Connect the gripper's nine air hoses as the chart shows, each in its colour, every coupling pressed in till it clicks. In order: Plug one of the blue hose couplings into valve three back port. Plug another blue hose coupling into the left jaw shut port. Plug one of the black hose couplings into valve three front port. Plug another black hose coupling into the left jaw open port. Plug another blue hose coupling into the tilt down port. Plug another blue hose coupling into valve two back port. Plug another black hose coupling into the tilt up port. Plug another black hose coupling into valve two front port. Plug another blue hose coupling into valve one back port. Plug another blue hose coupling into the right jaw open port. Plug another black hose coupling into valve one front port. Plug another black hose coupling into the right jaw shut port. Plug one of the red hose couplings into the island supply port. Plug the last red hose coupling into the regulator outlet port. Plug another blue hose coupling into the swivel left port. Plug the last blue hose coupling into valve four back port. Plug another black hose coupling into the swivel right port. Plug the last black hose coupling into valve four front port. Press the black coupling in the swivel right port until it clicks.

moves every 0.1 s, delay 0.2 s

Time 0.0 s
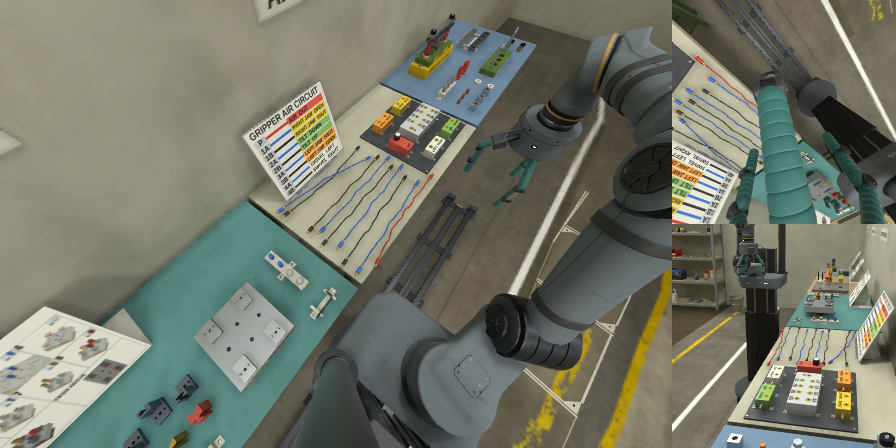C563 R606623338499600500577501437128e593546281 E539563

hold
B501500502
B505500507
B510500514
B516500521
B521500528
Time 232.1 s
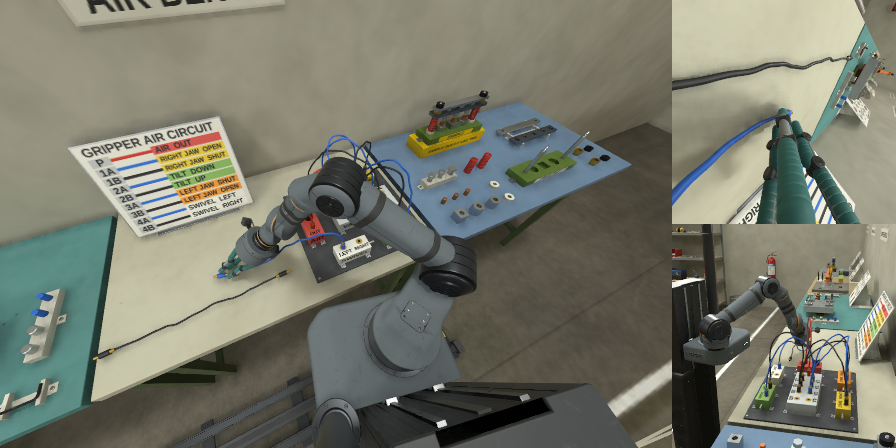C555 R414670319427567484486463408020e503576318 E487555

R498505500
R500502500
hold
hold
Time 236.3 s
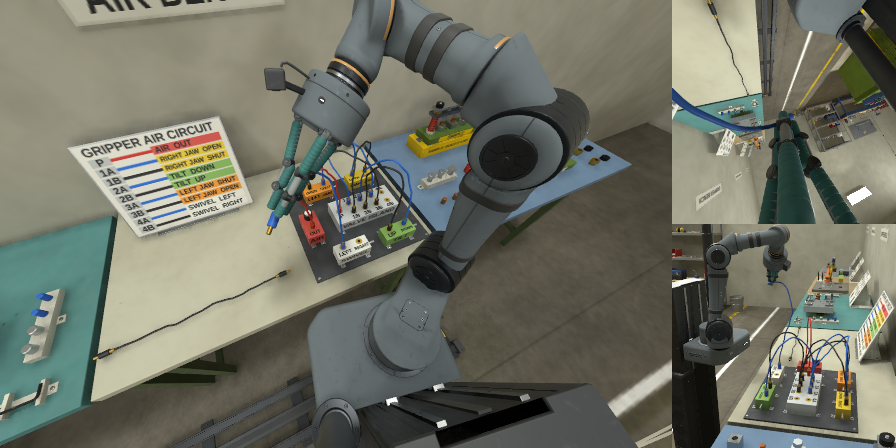C555 R481573307449570450584527452011e556540302 E487555

R541513537516492501500
R541514537517492501500
R541514537517492501500
R541514538517492502500
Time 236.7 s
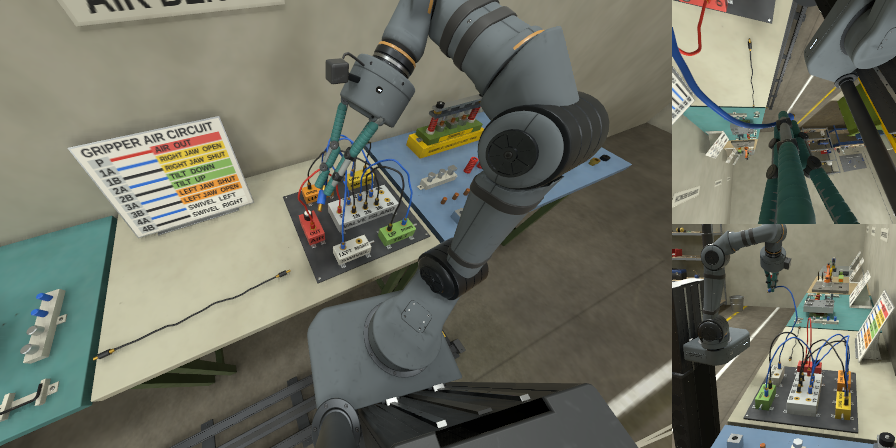C555 R500577322452579461588539471011e560541302 E487555

R540514539517492502500
R540513538517493502500
R540513537517493501500
R540513538517493501500
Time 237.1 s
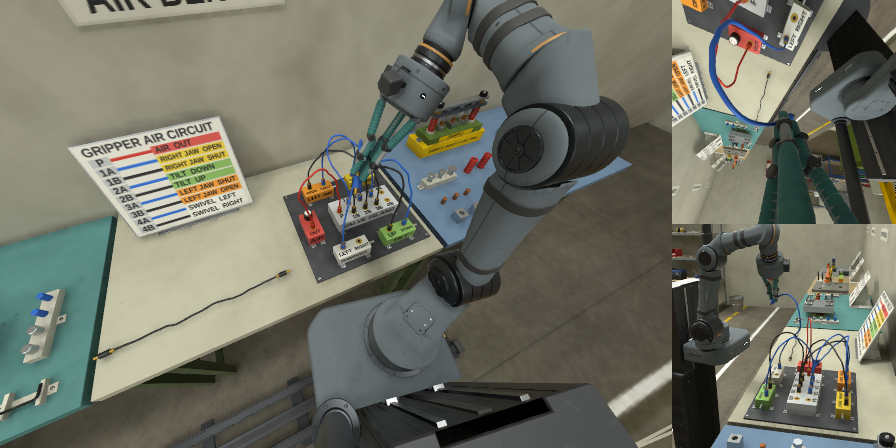C555 R517583338453585477588547492011e565541302 E487555

R540514538517493502500
R540513538517493502500
R541513538517494502500
R540513538516494502500e521509509
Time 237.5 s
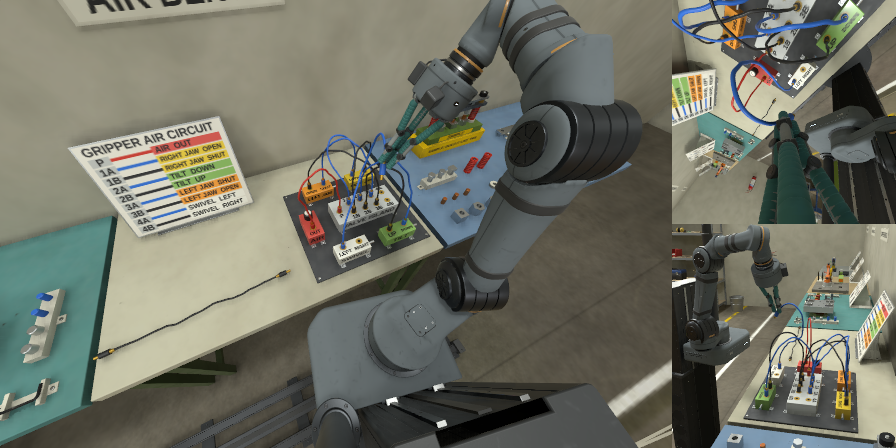C555 R534588354452587493586549514011e570542304 E487555

R540513538516494502500
R539512537517494503500
R538513538516494503500
R533516536515494502500
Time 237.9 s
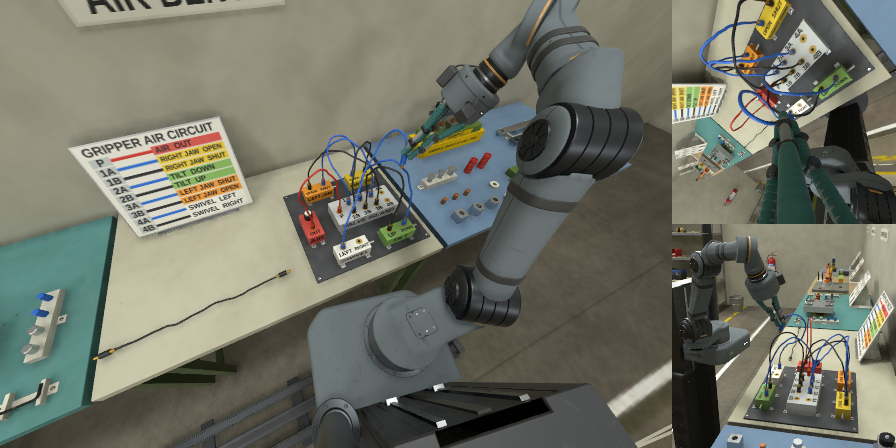C555 R551594370449586508582546534011e578546309 E487555

R526521532513495501500
R513527524510497501500
R500533517507497501500
R490536512505498500500
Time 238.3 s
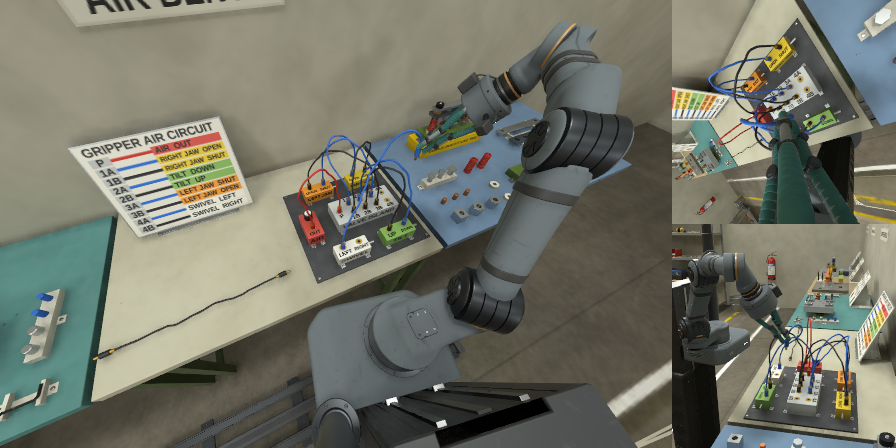C555 R566602385445581520576540551011e587552316 E487555

R485537509504499500500
R484537507503498500500
R484537506502498500500
R483538507502498500500
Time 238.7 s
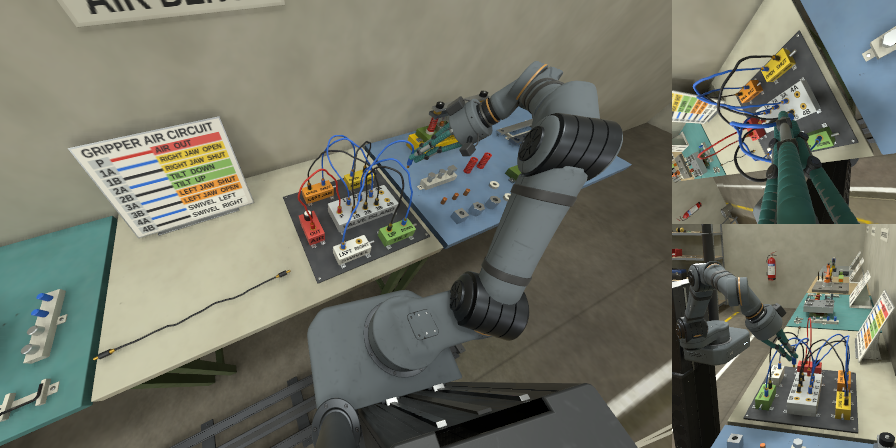C555 R564617391443579524574536557011e588555317 E487555

R483538507502499500500
R483538506502499500500e496515508
R484537506503498499500
R486533505
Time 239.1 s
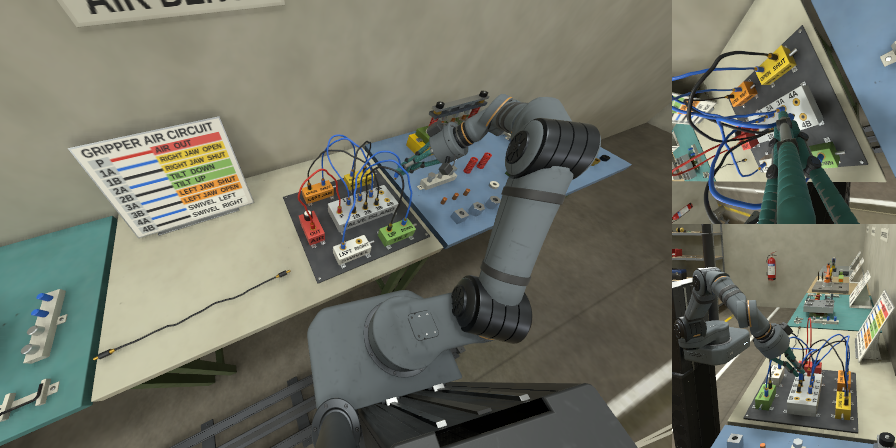C555 R557633394442578525572534560011e586559321 E487555

R488527504502499500500
R491518503
R495510502
R498504500500500500500
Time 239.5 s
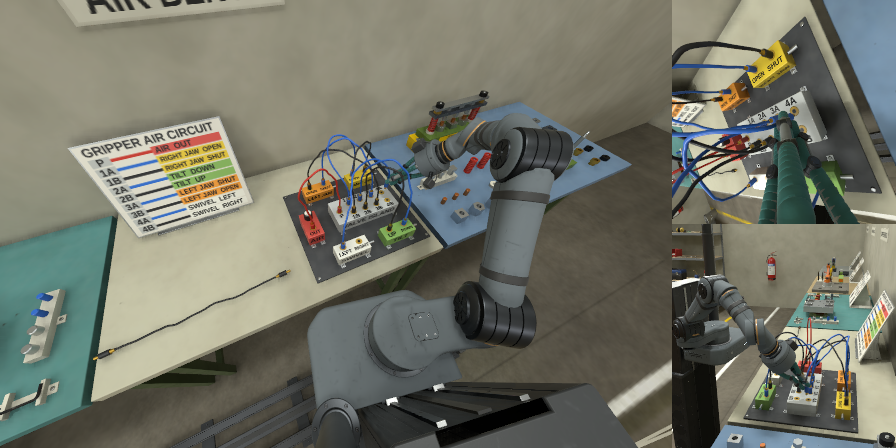C555 R551648397442577526571532563011e585565325 E487555

hold
hold
R500500500
hold
hold
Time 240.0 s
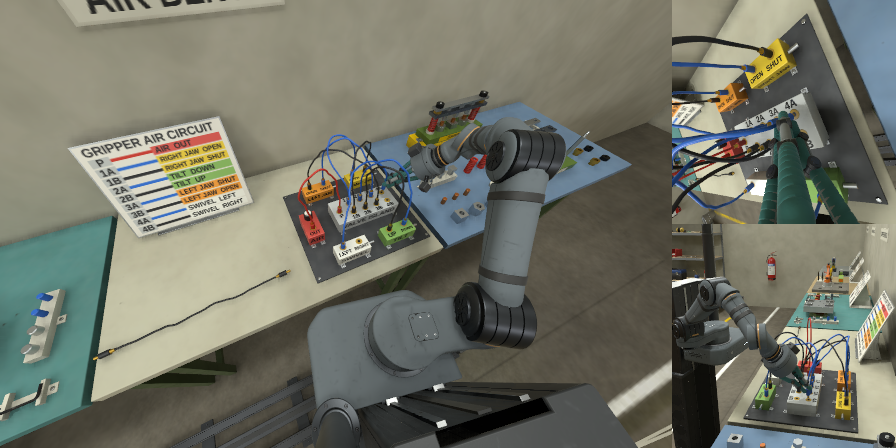C555 R550650397442577526571532563011e584566326 E487555

R498499500500500498500
R496499500500500496500
R496501500
R498505500500500498500
R500507500
R500507500500500500500
